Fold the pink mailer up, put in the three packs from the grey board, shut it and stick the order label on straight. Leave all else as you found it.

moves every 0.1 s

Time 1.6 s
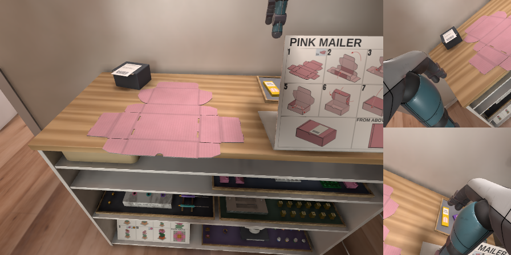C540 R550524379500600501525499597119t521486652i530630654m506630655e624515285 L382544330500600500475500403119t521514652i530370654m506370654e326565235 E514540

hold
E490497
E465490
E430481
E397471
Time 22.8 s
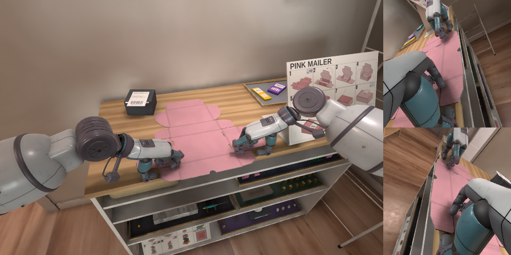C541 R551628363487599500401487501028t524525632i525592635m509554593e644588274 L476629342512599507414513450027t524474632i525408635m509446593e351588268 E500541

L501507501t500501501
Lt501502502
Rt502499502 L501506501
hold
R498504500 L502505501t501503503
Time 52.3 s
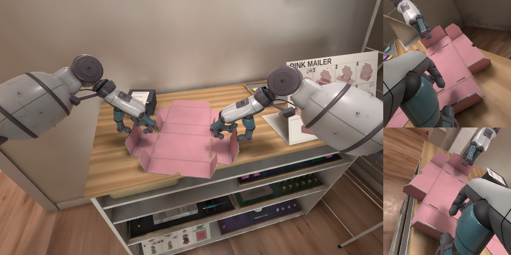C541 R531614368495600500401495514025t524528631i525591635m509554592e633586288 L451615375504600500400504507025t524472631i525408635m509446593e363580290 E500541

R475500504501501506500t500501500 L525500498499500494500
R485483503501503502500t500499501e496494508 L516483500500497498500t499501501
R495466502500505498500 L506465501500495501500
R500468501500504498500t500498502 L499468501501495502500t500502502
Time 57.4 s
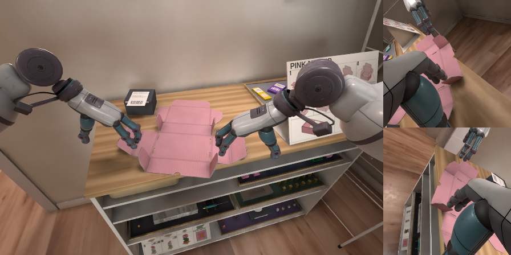C541 R538603341507600506403506522119t522480648i530623655m506624654e649575275 L438603351494600507400494500119t521521648i529378656m506375655e344568269 E500541

R501519496t500510505i500495500m500494500 L498519497500500501500t500490505i501503499m500505500
R500519500t500511504i500497500m500495500 L500520500t500489504i501501499m500504500
R499519501t500511502m500498500 L501520500t500489503i500501500m500503500
R497518500t500509501 L502518499t500490501
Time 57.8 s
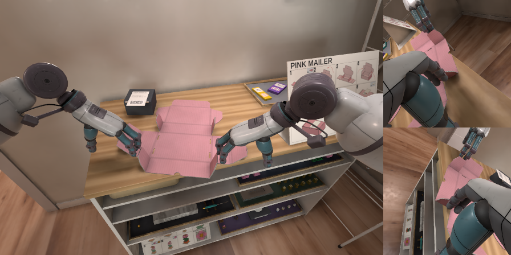C541 R538610340508600506403507522105t522493653i530618655m506619654e649578272 L437611350494600507400494500107t521508653i530381655m506381655e343571267 E500541

R490514501t500506500 L509513499i500501500
R483508502t500503501i500498500m500498500 L517508498t500498500i500499500m500499500e505503507
R479507503t500501500i501500500m500501500 L522506498t500497501i500503500m500501500
R480508503 L521507499t500499500i500501500m501500500
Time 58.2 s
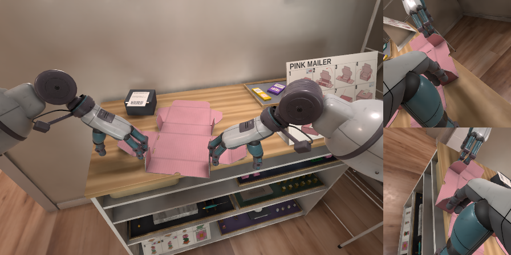C541 R531613341507600506403505522100t522497654i530617655m505618654e646581275 L444613350495600507400495500100t521503654i530383655m506382655e345572269 E500541

R480507504i500501500 L520507499m500501500
R482504503 L518504498i500499500
R485507501 L515507497
R489510501 L511510498m500499500
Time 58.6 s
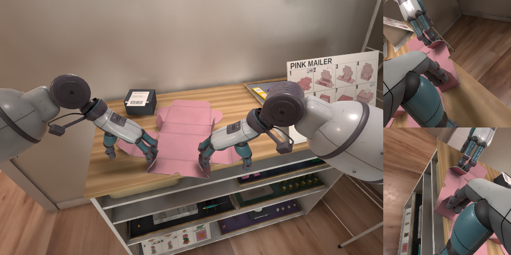C541 R525616342508600505403507522100t522497653i530618655m506618654e641584281 L450616349494600506400494500099t522502653i530383655m506382655e348575273 E500541

R492513501 L508514499
R494514501 L506515500i500499500
R495513500 L505513500
R496510500 L505509499i500499499
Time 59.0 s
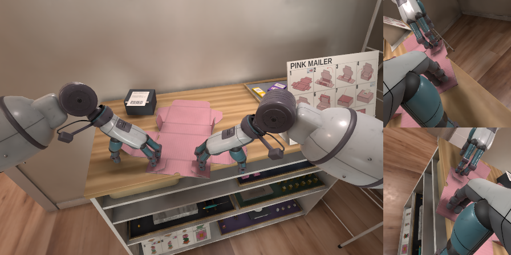C541 R522620342508600506403506522100t522497653i529617655m506618654e639587281 L453621348494600506400494500099t521502653i530383655m506382655e349578273 E500541

R496506500 L504506499
R498503500i501502500 L502503500
R506489500i501504499e505490501 L494488501i501496500
R514473499i502505499 L486472502i501495500
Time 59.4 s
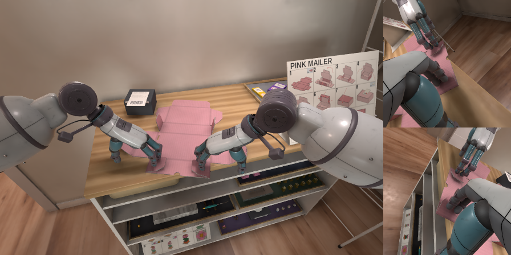C541 R523618342507600506403506522101t522497653i530618654m506618654e639587280 L452618348494600506400494500100t522502653i530382654m506382655e349578272 E500541

R519464499 L481464502i501497500
R519469496i500500501 L481468501i501500500e492482496
R519474497i499499500 L481474502i500501500
R518476499 L482476504
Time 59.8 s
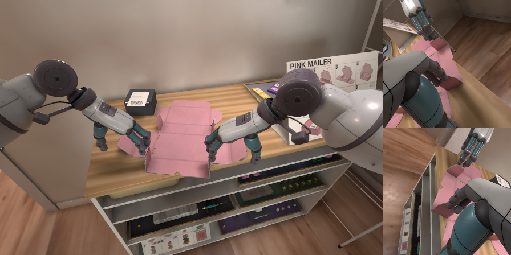C541 R531606341508600506403506522101t522497653i530619655m506618654e644580279 L444606349494600507400494500100t521502653i530381654m506382655e346571271 E500541

R512484500i500499500 L489486502
L495493501
hold
hold
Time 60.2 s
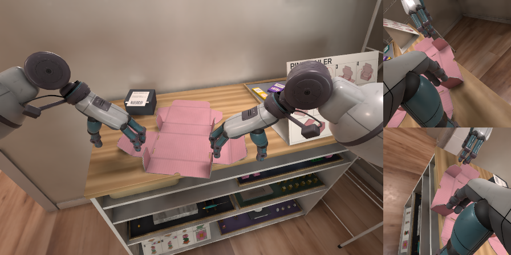C541 R533603341508600506403506522101t522497653i530618655m506618654e646577278 L442603350494600507400494500100t521502653i530381654m506382655e345569270 E500541

hold
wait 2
R500501501 L500501501
hold
hold
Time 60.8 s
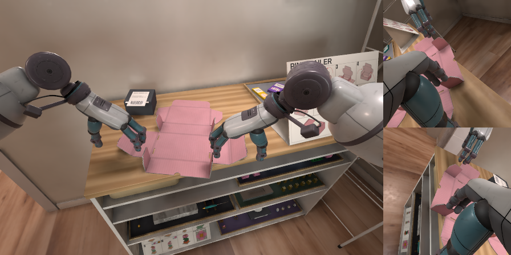C541 R533603341508600506403506522101t522497653i530618655m506618654e646577278 L442604350494600507400494500100t521502653i530381654m506382655e345569271 E500541

hold
hold
R504501510501499501500t500504500i500497500m500496500 L516500508499492499500t500496500i500504500m500503500
R508503521503498501500t500507500i500493500m500493500 L533501516499484498500t500495500i500506500m500505500
R511504529504497502500t500510500i500490500m500490500 L544501521499480497500t500495500i500506500
